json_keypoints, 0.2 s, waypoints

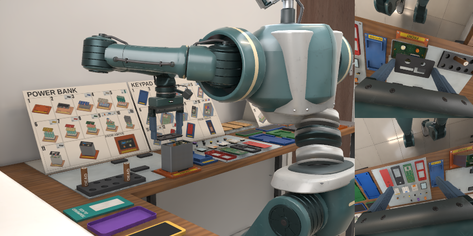R 347 -140 217, 0 0 -100, 0 100 0, 110. L 379 143 124, 0 0 -100, 0 100 0, 95. Base. Camera -625 949 402, 75 -64 -17, -65 -76 -2
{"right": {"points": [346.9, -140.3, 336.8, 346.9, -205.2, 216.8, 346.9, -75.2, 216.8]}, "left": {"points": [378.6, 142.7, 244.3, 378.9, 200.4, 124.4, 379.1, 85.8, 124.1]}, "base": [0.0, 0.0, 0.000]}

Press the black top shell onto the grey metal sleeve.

{"right": {"points": [346.8, -140.0, 336.7, 346.9, -205.0, 216.7, 346.8, -75.0, 216.7]}, "left": {"points": [368.4, 125.1, 245.2, 368.9, 177.1, 125.1, 368.9, 72.4, 125.4]}, "base": [0.1, 0.0, 0.000]}
